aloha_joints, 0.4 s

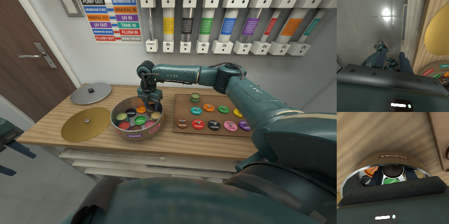R joints 84 31 -87 82 -95 89 -77, 530 -150 851, 0 0 -100, -79 -61 0, 51. L joints 130 60 -125 120 -73 82 -83, 383 265 949, -1 0 -100, 71 -70 0, 36. Torso joints 320. Base. Head -26 44. Camera 103 -36 1252, 64 -31 -70, -44 -90 0
[2.272, 1.048, -2.186, 2.087, -1.269, 1.424, -1.440, 0.32, 1.464, 0.533, -1.523, 1.423, -1.661, 1.554, -1.342, 0.46, 0.320, 0.000, 0.000, 0.000, -0.455, 0.772]

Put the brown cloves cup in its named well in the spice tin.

[2.271, 1.048, -2.186, 2.087, -1.269, 1.424, -1.440, 0.32, 1.464, 0.532, -1.523, 1.422, -1.661, 1.554, -1.342, 0.60, 0.320, 0.000, 0.000, 0.000, -0.455, 0.772]
